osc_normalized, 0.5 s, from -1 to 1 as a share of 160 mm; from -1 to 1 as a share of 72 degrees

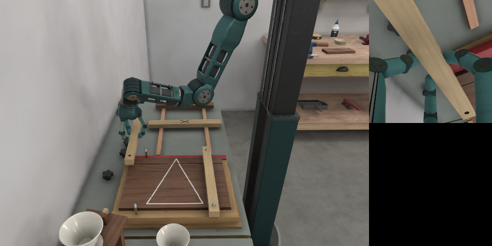R 488 73 107, -1 1 -100, -51 86 1, 37, tips 0 -25 150, 26 15 152, -22 12 150. Base. Camera 293 1033 739, -2 -86 -52, -100 3 -1

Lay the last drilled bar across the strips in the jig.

[-0.138, 0.742, 0.094, -0.003, 0.003, 0.006, 0.70, 0.000, 0.000, 0.000, -0.007, 0.006, -0.002, 0.000, 0.000, 0.000, 0.000, 0.000, 0.000]
